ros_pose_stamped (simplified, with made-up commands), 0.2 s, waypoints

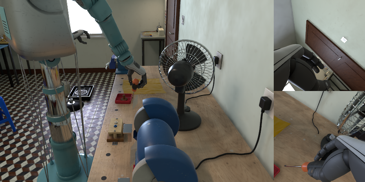R 275 -468 158, -1 30 -95, 79 -58 -19, 21, tips 20 29 124, 21 64 125, 4 66 125. L 381 298 253, 71 25 -65, -64 -13 -75, 31, tips 15 -24 124, 21 -70 126, 4 -70 125. Base. Camera -322 -1303 577, 54 74 -41, 80 -59 -2
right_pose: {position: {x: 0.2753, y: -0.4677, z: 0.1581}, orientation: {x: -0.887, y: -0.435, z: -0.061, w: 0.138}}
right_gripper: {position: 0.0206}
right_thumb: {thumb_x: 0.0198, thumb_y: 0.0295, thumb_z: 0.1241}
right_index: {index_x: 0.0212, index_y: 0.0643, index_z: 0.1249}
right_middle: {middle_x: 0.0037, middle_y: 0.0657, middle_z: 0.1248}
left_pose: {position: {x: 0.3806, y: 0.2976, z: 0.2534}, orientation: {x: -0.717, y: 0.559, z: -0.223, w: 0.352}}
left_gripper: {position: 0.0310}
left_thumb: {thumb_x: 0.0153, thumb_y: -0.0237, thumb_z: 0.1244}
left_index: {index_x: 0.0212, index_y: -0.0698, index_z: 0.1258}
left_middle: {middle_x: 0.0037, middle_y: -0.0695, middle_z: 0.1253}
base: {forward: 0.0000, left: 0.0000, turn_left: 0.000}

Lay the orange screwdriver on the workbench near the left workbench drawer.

right_pose: {position: {x: 0.3056, y: -0.4509, z: 0.1430}, orientation: {x: -0.884, y: -0.414, z: -0.141, w: 0.167}}
right_gripper: {position: 0.0057}
right_thumb: {thumb_x: 0.0203, thumb_y: 0.0465, thumb_z: 0.1190}
right_index: {index_x: 0.0205, index_y: 0.0533, index_z: 0.1212}
right_middle: {middle_x: 0.0043, middle_y: 0.0603, middle_z: 0.1223}
left_pose: {position: {x: 0.3804, y: 0.2975, z: 0.2537}, orientation: {x: -0.717, y: 0.559, z: -0.224, w: 0.352}}
left_gripper: {position: 0.0309}
left_thumb: {thumb_x: 0.0153, thumb_y: -0.0238, thumb_z: 0.1244}
left_index: {index_x: 0.0210, index_y: -0.0703, index_z: 0.1258}
left_middle: {middle_x: 0.0038, middle_y: -0.0696, middle_z: 0.1252}
base: {forward: 0.0000, left: 0.0001, turn_left: 0.000}
